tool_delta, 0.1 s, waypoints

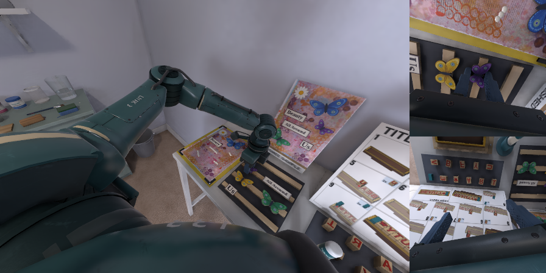R 437 217 79, 0 100 0, -85 0 53, 110. L 179 464 316, 1 100 0, 72 0 69, 28. Base. Camera 485, 0 68 73, 100 0 0

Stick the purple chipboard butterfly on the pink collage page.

R500500500 L500500500500501501494 B500500500
